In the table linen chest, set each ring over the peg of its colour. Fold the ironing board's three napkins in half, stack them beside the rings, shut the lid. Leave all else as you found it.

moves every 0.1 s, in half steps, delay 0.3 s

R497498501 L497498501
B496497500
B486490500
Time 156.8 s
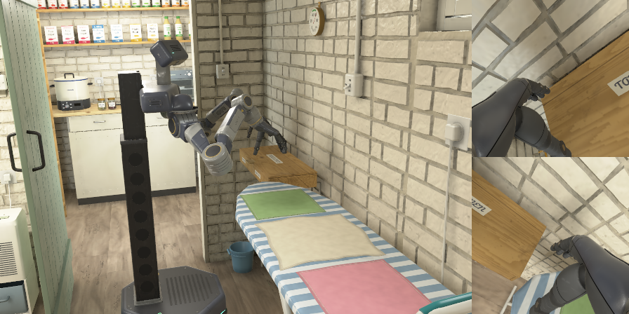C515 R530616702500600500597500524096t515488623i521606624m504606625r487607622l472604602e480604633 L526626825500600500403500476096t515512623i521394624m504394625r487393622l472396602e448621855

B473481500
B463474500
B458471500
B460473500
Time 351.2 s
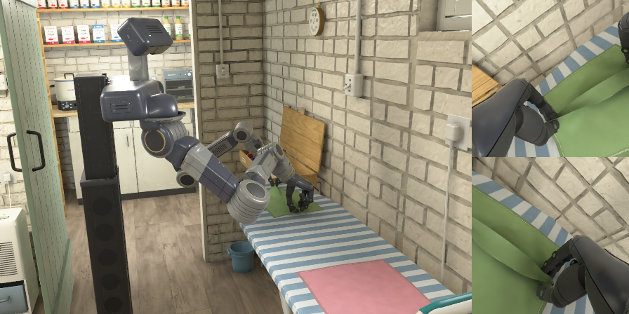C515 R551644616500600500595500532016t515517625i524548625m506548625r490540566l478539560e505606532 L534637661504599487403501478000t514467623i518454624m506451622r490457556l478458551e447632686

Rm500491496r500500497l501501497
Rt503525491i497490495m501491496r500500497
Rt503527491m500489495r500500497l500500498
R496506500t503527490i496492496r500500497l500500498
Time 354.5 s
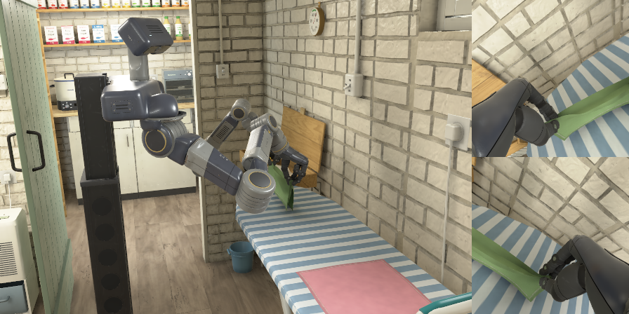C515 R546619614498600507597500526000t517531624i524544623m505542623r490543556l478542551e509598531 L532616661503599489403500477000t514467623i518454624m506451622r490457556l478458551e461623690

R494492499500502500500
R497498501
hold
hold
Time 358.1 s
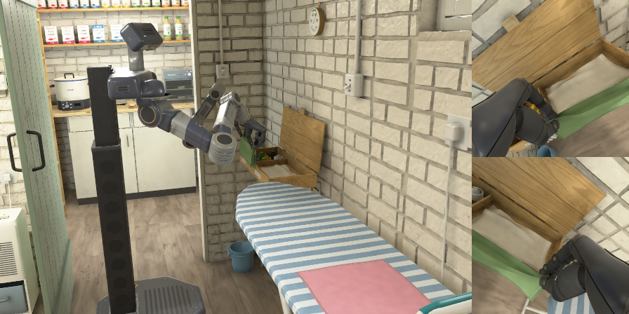C515 R518615722498600508597500524000t517532624i524544623m505542623r490543556l478542551e484596640 L505612769502599490403500477000t514467623i518454624m506451622r490457556l478458551e439620800

hold
hold
R494514501 L494516501
R493530503 L491532504
R493538503 L491538504
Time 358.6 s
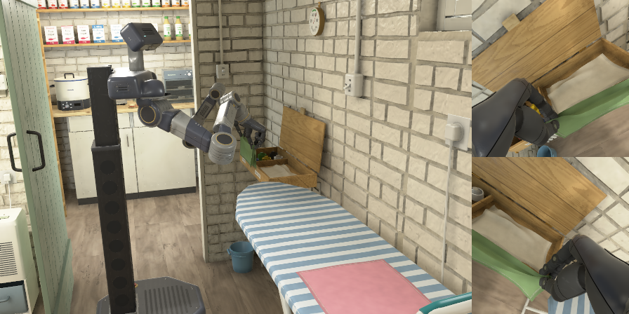C515 R518615722498600508597500524000t517532624i524544623m505542623r490543556l478542551e484596640 L505612769502599490403500477000t514467623i518454624m506451622r490457556l478458551e439620800

R497538501 L493540503
R498538499 L494540501
R500540500 L497540501
R500538500e486516492 L499542502
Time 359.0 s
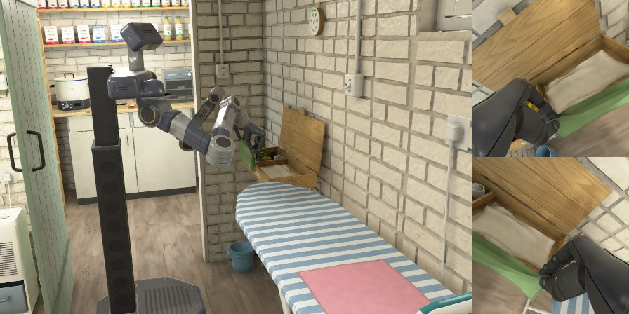C515 R517621722498600508597500524000t517532624i524544623m505542623r490543556l478542551e482599639 L504618770502599490403500477000t514467623i518454624m506451622r490457556l478458551e434624799

R500534500e488512493 L501542503
R506528501501500498500e490512496 L502536501
R512524503502500497500e492512497 L503530502501498498500
R521522504501500494500 L514526504500498496500
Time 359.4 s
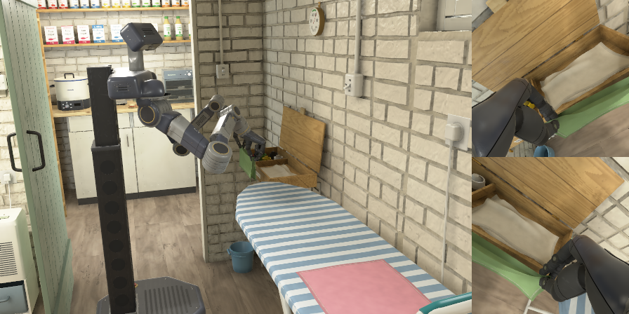C515 R517630722498600508597500524000t517532624i524544623m505542623r490543556l478542551e479604638 L504627770502599490403500477000t514467623i518454624m506451622r490457556l478458551e427629797

R531518507501500494500 L526522507501500494500
R534514510501500494500 L534520510501500494500
R535510508 L539516510501500494500
R535508508500500496500 L537510509501500494500
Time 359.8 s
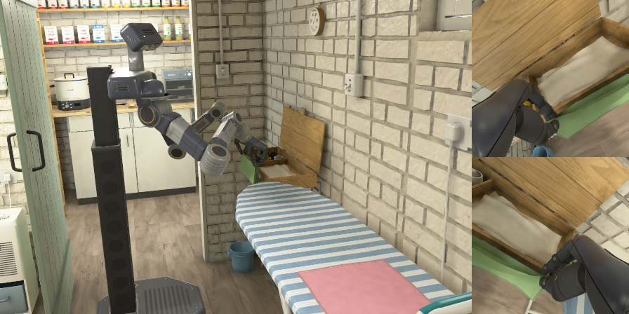C515 R520635723499600509597498524000t517532624i524544623m505542623r490543556l478542551e477606638 L505634771503599490403501476000t514467623i518454624m506451622r490457556l478458551e422632795

R532504508501500494500 L535506508501500494500
R532502508501500494500e509492508 L534502510501500494500
R532502508501500494500e511490509 L534502510500500496500
R532502508 L536502511500500496500
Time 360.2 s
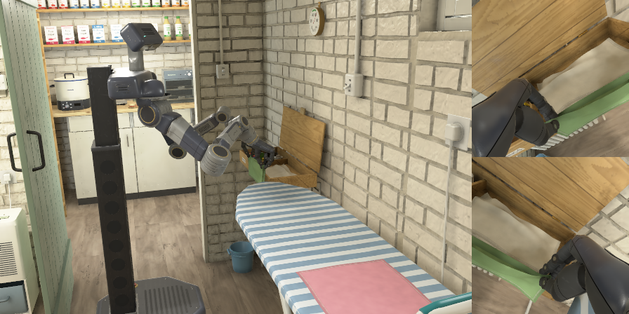C515 R529639725503599510597495524000t517532624i524544623m505542623r490543556l478542551e478607640 L515639773508599491403505476000t514467623i518454624m506451622r490457556l478458551e423632795

R535502508502500497500 L537502509501500494500
R535500508503500495500 L537502509501500494500e520486510
R532500508501500494500 L534500510500500496500e519484512
R520498503 L520498505
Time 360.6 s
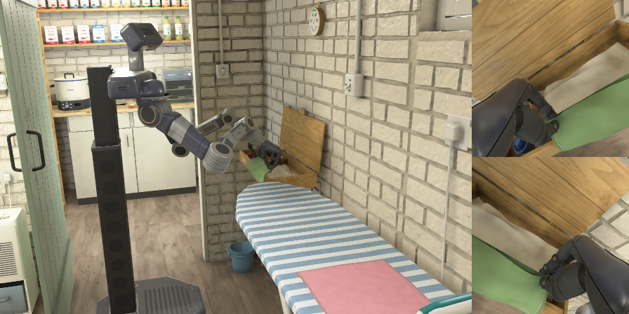C515 R537640727507599510597491524000t517532624i524544623m505542623r490543556l478542551e480605642 L523639775511599492403509476000t514467623i518454624m506451622r490457556l478458551e427630796

R504498500 L506498501
L497498501501500498500
hold
hold
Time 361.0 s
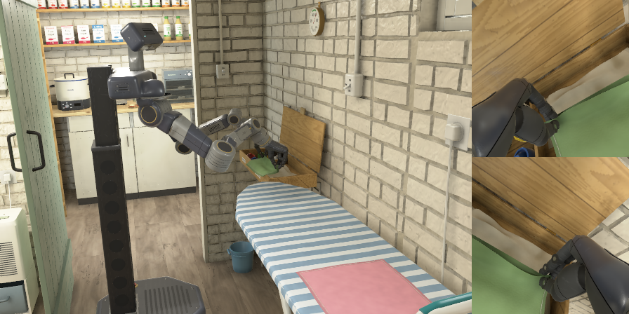C515 R544640729510599511596488524000t517532624i524544623m505542623r490543556l478542551e481604645 L531640777513599492403511476000t514467623i518454624m506451622r490457556l478458551e431627798

hold
hold
R506498501 L508500503
R517498503501500498500 L517500503501500498500
R520500505 L520500505500500496500
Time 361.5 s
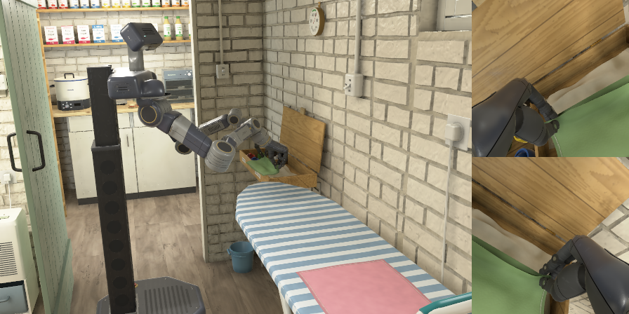C515 R544640729510599511596488524000t517532624i524544623m505542623r490543556l478542551e481604645 L531640777514599493404512477000t514467623i518454624m506451622r490457556l478458551e431627798

R518502504499500497500 L517500506
R517500503500500496500 L516500505
R515500502 L517500503501500498500
R515502502501500498500 L517502503502500497500
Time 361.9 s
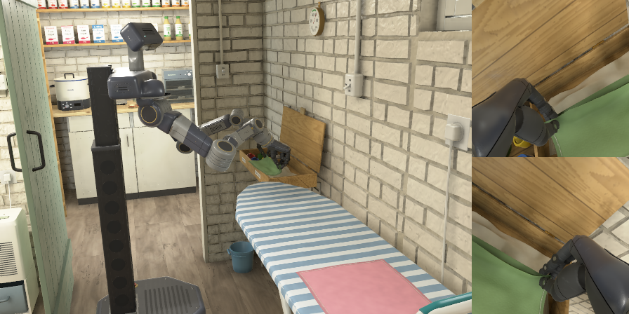C515 R547640730510599512596487524000t517532624i524544623m505542623r490543556l478542551e482604646 L534640778515599493404513477000t514467623i518454624m506451622r490457556l478458551e432626798

R514502504 L516502505
R514504504501500498500 L516504505499500497500
R514506504e506494509 L516504505
R514510504499500497500e506494509 L514508504
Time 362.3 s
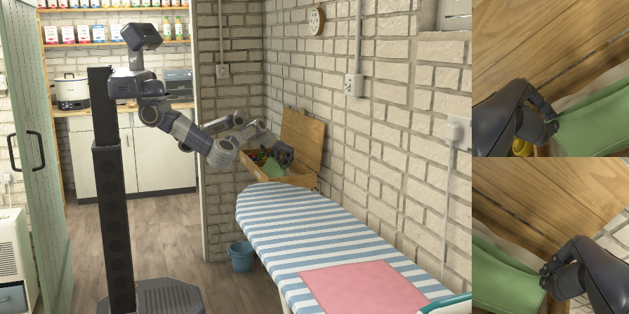C515 R551641731512598512596485524000t517532624i524544623m505542623r490543556l478542551e483603648 L538641779517598494404515477000t514467623i518454624m506451622r490457556l478458551e435624798

R513512501 L514510504501498498500
R512512503501500498500 L512512503
R512514503501500498500 L512514503501500498500
R511514502 L510516504
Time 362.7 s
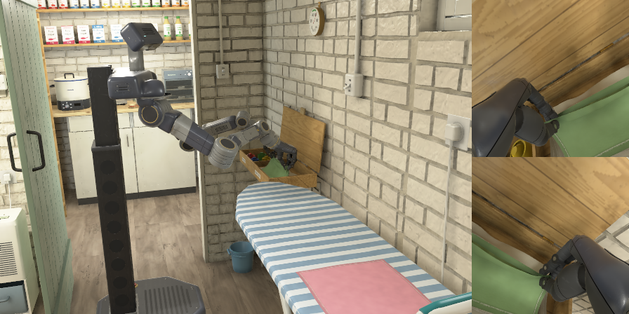C515 R555642732513598512596484524000t517532624i524544623m505542623r490543556l478542551e484602650 L542642780518598493404516477000t514467623i518454624m506451622r490457556l478458551e436623798

R509514501 L510516504
R508514503 L508516503
R508514503 L508514503499500497500
R506516501 L508516503
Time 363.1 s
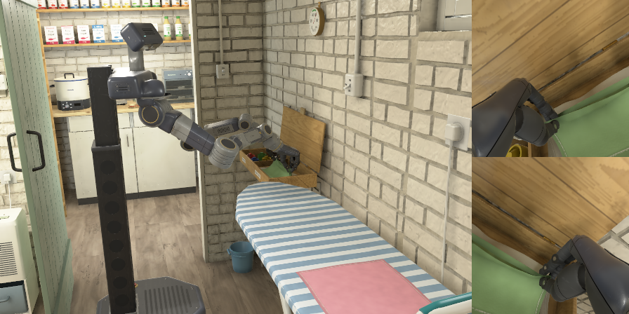C515 R558646732514598512596483524000t517532624i524544623m505542623r490543556l478542551e484603651 L545645780519598494404517476000t514467623i518454624m506451622r490457556l478458551e437623797

R506516501 L506516501
R507516500 L506518501
R504516500 L503518502
R500510500 L502510501
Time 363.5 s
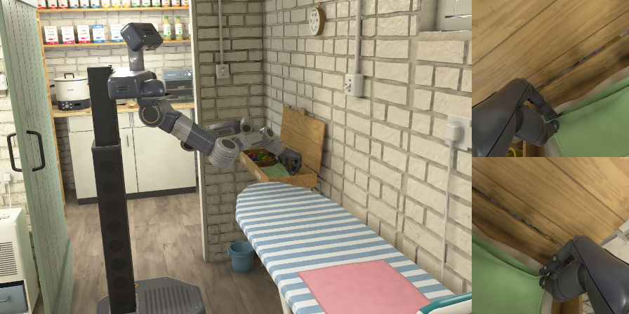C515 R560649733514598512596483524000t517532624i524544623m505542623r490543556l478542551e484604653 L548649781519598494404517476000t514467623i518454624m506451622r490457556l478458551e438623797

hold
R498498499
hold
Rm499493495
